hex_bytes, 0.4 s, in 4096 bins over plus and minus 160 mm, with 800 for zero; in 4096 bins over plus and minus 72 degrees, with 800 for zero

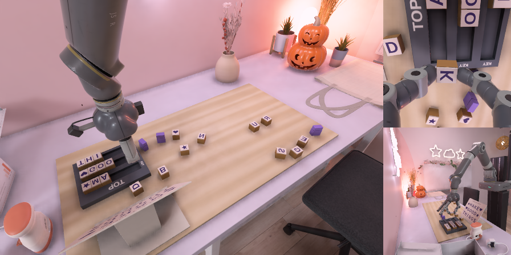R -196 416 384, -5 99 12, -47 -13 88, 24, tips 0 -25 176, 30 109 169, 0 22 178, -30 116 165. Base. Camera 510, -3 66 75, 100 5 0

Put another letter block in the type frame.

9F175B8DC7EF8057A9F02800800800800800800800800800800800800800800800
